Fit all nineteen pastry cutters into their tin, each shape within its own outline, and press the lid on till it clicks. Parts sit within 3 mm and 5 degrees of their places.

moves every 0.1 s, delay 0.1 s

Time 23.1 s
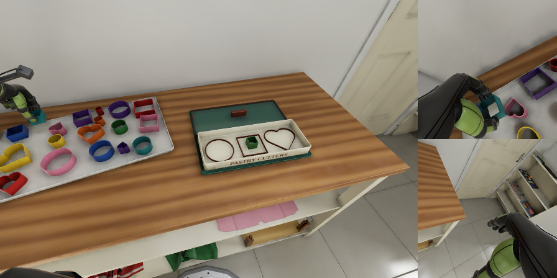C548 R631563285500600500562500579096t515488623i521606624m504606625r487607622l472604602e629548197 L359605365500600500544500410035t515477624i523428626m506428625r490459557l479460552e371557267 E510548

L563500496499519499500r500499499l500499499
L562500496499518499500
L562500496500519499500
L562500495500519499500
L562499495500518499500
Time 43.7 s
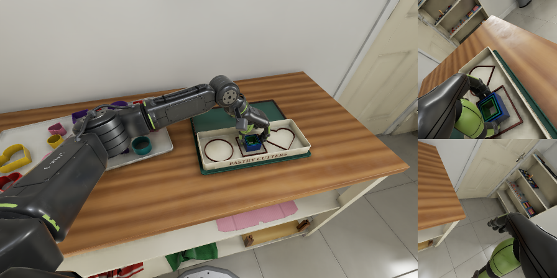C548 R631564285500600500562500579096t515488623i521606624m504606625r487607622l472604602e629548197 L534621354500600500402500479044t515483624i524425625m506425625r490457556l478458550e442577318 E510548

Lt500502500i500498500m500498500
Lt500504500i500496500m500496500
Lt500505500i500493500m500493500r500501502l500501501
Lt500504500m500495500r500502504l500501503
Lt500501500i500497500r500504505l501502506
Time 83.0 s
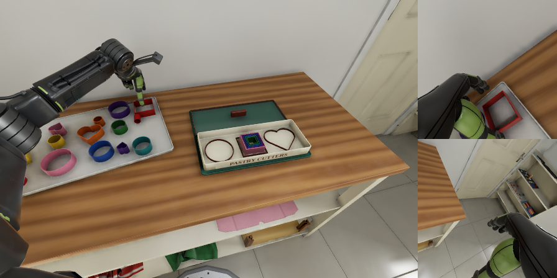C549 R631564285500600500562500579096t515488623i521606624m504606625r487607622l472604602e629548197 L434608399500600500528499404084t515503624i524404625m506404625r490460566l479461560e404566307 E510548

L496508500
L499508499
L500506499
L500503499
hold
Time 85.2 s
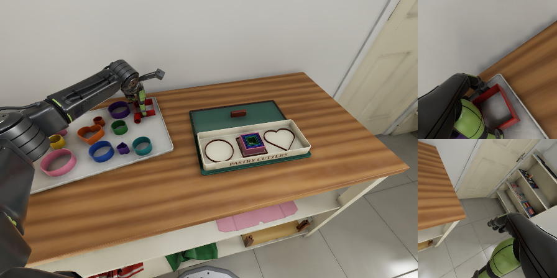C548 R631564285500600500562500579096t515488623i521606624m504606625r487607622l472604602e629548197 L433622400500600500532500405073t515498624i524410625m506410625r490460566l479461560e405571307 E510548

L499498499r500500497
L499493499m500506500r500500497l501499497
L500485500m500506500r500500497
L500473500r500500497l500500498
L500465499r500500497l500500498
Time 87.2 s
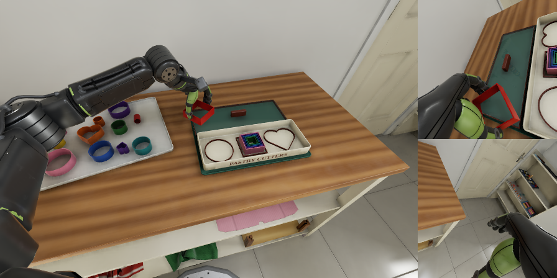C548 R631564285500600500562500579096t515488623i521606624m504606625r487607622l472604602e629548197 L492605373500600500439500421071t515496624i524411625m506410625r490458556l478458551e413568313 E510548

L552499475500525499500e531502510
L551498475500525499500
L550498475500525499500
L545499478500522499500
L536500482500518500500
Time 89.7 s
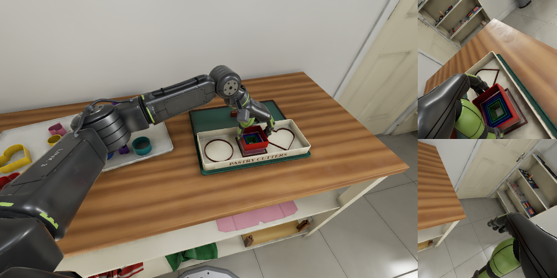C548 R631564285500600500562500579096t515488623i521606624m504606625r487607622l472604602e629548197 L534615354499600500402499479071t516496624i524411625m506410625r490457556l478458551e442574318 E510548

L499504499
L499504499
L499504499
L499504500
L499504500e500499500
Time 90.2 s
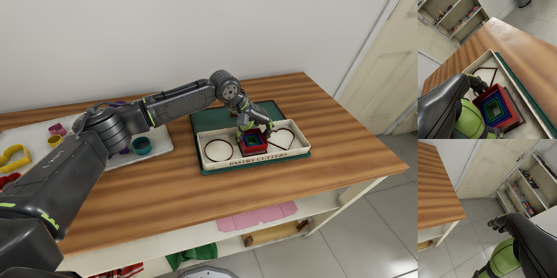C548 R631564285500600500562500579096t515488623i521606624m504606625r487607622l472604602e629548197 L534618354499600500402499479071t516496624i524411625m506410625r490457556l478458551e442576318 E510548

L499504499
L499503499
L499504499
L499504499
L499502499t499487500
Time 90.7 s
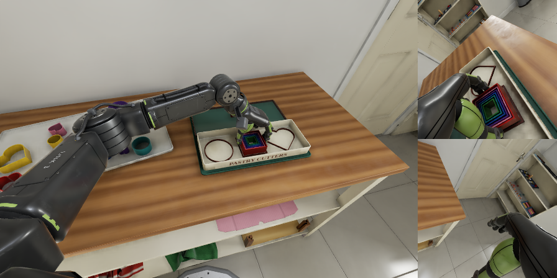C548 R631564285500600500562500579096t515488623i521606624m504606625r487607622l472604602e629548197 L534621354499600500402499479071t516496624i524411625m506410625r490457556l478458551e442576318 E510548

hold
hold
Lt500493500i500504500m500503500
Lt501500500i500499500m500501500
Lt501502500i500498500m500498500
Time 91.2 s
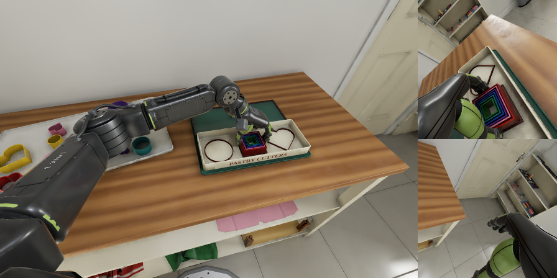C548 R631564285500600500562500579096t515488623i521606624m504606625r487607622l472604602e629548197 L534621354499600500402499479071t514497624i524411625m506410625r490457556l478458551e442577318 E510548

Lt501504500i500496500m500496500
Lt500505500i500494500m500494500r500501502l500501501
Lm500496500r500500504l501503503
Lt500501500i500498500r500501504l501502505
Lr500503504
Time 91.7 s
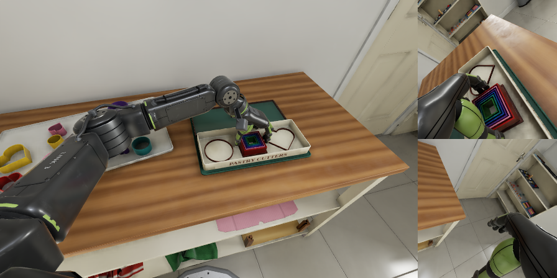C548 R631564285500600500562500579096t515488623i521606624m504606625r487607622l472604602e629548197 L534621354499600500402499479084t515503624i524404625m506404625r490458559l478461553e442577318 E510548

L499496499r500502504
L499491500500500499500r500501505l500500502
L499483500r500499503
L499473499r500500502l500500502
L499467500r500500501
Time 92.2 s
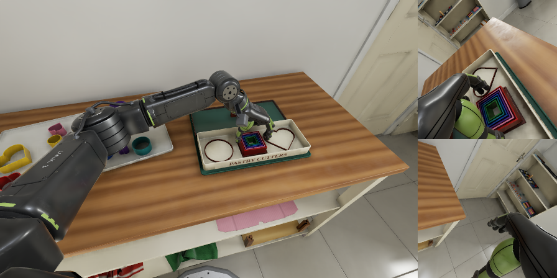C548 R631564285500600500562500579096t515488623i521606624m504606625r487607622l472604602e629548197 L534616354500600500402500479083t515502624i524404625m506404625r490460565l478461557e442576318 E510548

L499465500l501500502
L499470499
L499479499
L499489499
hold
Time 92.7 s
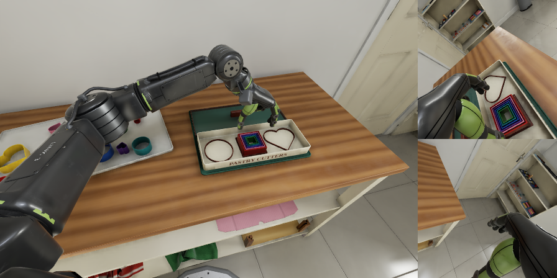C548 R631564285500600500562500579096t515488623i521606624m504606625r487607622l472604602e629548197 L534602354500600500402500479083t515502624i524404625m506404625r490460566l479461559e442568320 E510548

L499498500
hold
hold
L492499500t500487500i500513500m500512500
L484499502501500500500
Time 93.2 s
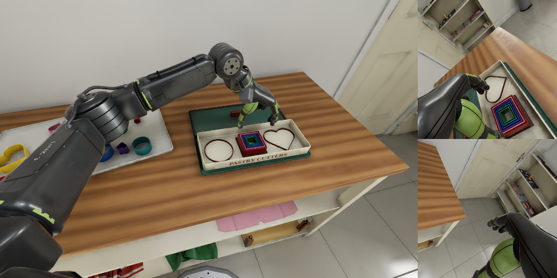C548 R631564285500600500562500579096t515488623i521606624m504606625r487607622l472604602e629548197 L534601354500600500402500479082t515502624i524405625m506405625r490460566l479461559e443568320 E510548

L471499506502500500500t500488500i500512500m500512500e475498498
L459499509502499501500t500489500i500512500m500512500
L448499512503499501500t500489500i500512500m500512500
L442499513504499501500t500490500i500505500m500507500
L440499514505499501500t500498500i500505500m500505500
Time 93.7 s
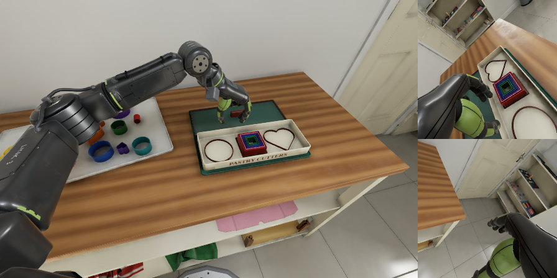C548 R631564285500600500561500579096t515488623i521606624m504606625r487607622l472604602e629548197 L513601359499600505402500478040t515481624i524427625m506426625r490460566l479461559e428568318 E510548

L441500513505499501500t500497500
L441500513506499502500t500499500i499502500e461497483
L441499514506499502500t500493499i499503499m500504499r500500498l500500499e464496482
L441498514505500501500t500498500i500501500m500502500r501500500l500500501e466497480
L440500514505499501500m500499500r500500501l500500501
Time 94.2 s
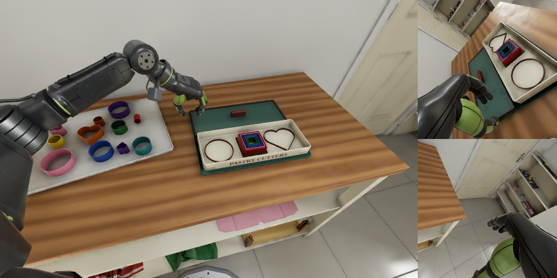C548 R631564285500600500562500579096t515488623i521606624m504606625r487607622l472604602e629548197 L481601367496599516403500476029t515475624i523431625m506431625r490460565l479461559e405568308 E510548

L440500514506499502500i500499500m500498500r500500501
L441499513506499502500t500501500i500499500
L441499514505499502500
L441500514505499502500
L448501512505499502500
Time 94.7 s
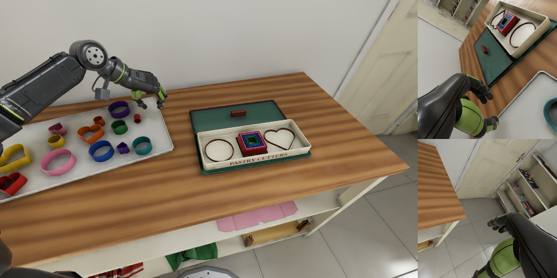C548 R631564285500600500562500579096t515488623i521606624m504606625r487607622l472604602e629548197 L448601375493596526403500475032t515476624i524430625m506430625r490460566l479461560e391567297 E510548

L458504509505499501500e488498487
L472509506506500501500e490500488
L483516503505500502500e493502491
L493520500504500502500
L499520499503500501500
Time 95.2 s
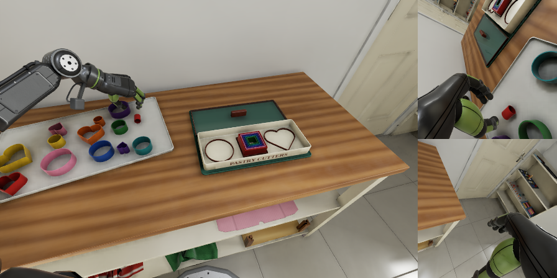C548 R631564285500600500562500579096t515488623i521606624m504606625r487607622l472604602e629548197 L431607380491593535403500474032t515476624i524430625m506430625r490460566l479461560e385567290 E510548

L500517499
L500511500501500500500
hold
L500501499
hold
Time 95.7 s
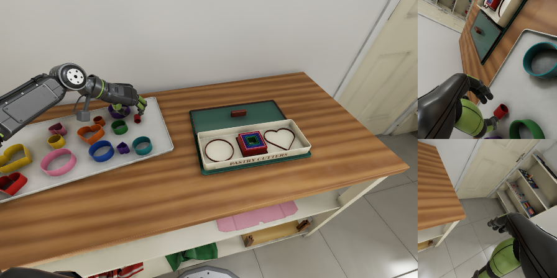C548 R631564285500600500562500579096t515488623i521606624m504606625r487607622l472604602e629548197 L431613380490592537403500474032t515476624i524430625m506430625r490460566l479461560e384570289 E510548

L500499499
L500499500501500500500
L501503499506498502500
L502506498510497503500
L502507498512497503500
L502508499512497503500
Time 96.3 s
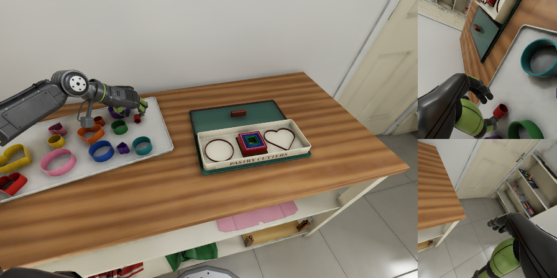C548 R631564285500600500562500579096t515488623i521606624m504606625r487607622l472604602e629548197 L431615380487589544404500472032t515476624i524430625m506430625r490460566l479461560e382570286 E510548

L500510503508499502500
L498513507
L496514509
L497512508
L498509506
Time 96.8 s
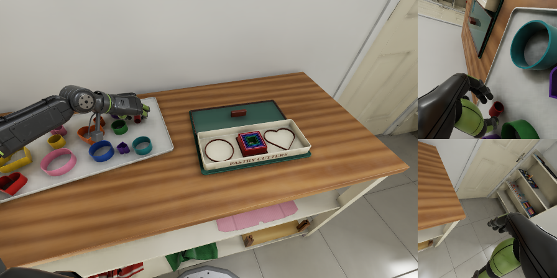C548 R631564285500600500562500579096t515488623i521606624m504606625r487607622l472604602e629548197 L430621382483582554405500469032t515476624i524430625m506430625r490460566l479461560e382572284 E510548

L499506504t500494500i500506500m500505500
Lt500498500i500501500m500501500
Lt500494499i500502500m500502500r500500499l500500499
L499499500t500496500i500505500m500505500r499500500
Li500505500m500505500r499500500
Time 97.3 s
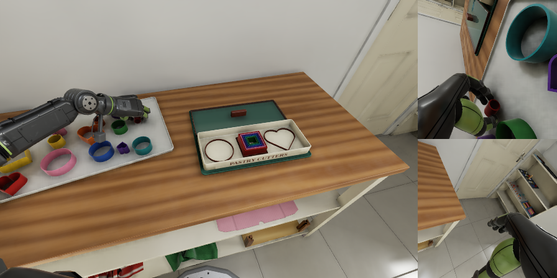C548 R631564285500600500562500579096t515488623i521606624m504606625r487607622l472604602e629548197 L430624384483582554405500469026t515473624i524432625m506432625r490460566l479461560e383574286 E510548

Lt500500501i500503500m500505500
Lt500499500m500501500
Lt501493498i499503499m500502499r501500499
Lt501488496i499505498m500503498r501500497l501500497
Lt501486496i499507498m500505498
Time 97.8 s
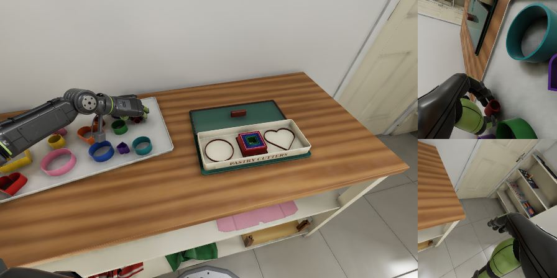C548 R631564285500600500562500579096t515488623i521606624m504606625r487607622l472604602e629548197 L430624385483582554405500469020t515471625i524436626m506436625r490460566l478461559e383574286 E510548

L500499499t501488497r500500497
L500494499r500500497l501499498
L500488500l501499498
L500481500m499505498r500500497l500499498
L500476500
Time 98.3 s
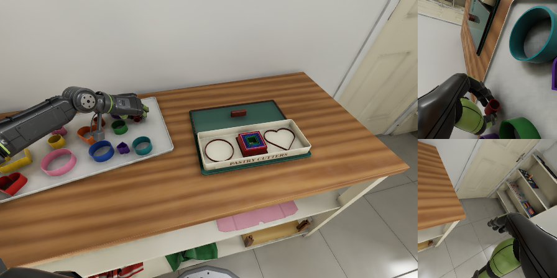C548 R631564285500600500562500579096t515488623i521606624m504606625r487607622l472604602e629548197 L430621384483582554405500469018t515469624i524436625m507437625r491460561l479460555e383572286 E510548

L500473500499498500500r500499497l500500498
L501475499497496499500
L501484499494494498500l500499498
L502494499491491496500r499499499
L503499498488489495500
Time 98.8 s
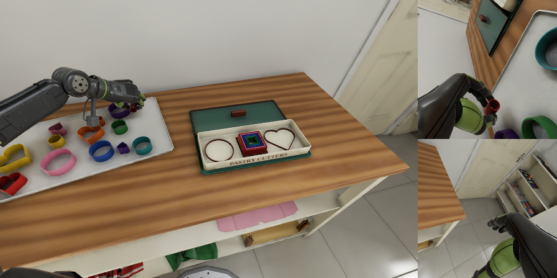C548 R631564285500600500562500579096t515488623i521606624m504606625r487607622l472604602e629548197 L430610384481585549407500464018t515469624i524436625m506438625r491459558l479460552e383569287 E510548

L503499498486488493500
L502498499484487491500i499508498r500499499l500499499e508495511
L503498499483486490500
L502498498484486489500
L501499498484487488500
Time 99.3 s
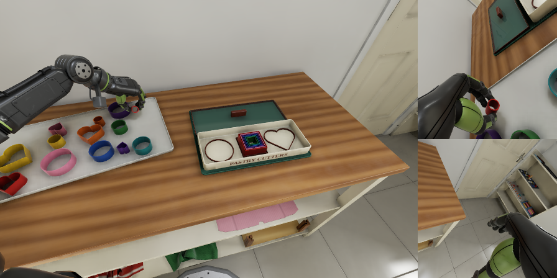C548 R631564285500600500562500579096t515488623i521606624m504606625r487607622l472604602e629548197 L432610382487597519418500443017t514469624i524436626m506438625r490458556l478458551e387568293 E510548

L501499498485487487500
L501500498485487487500
L500500497486487486500
L501499497487487485500
L500500497488487484500
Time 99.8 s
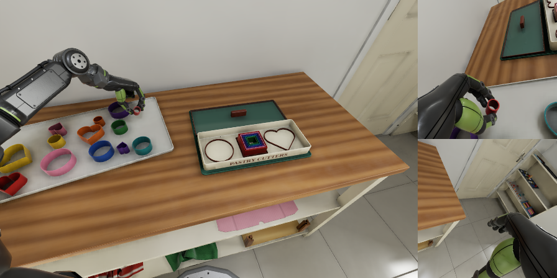C548 R631564285500600500562500579096t515488623i521606624m504606625r487607622l472604602e629548197 L434610380512599490435500424017t514469624i524436626m506438625r490458556l478458551e391569296 E510548

L500500497489487484500
L499502496489489483500
L499503497490491483500
L499509498491493484500
L498514499492496485500
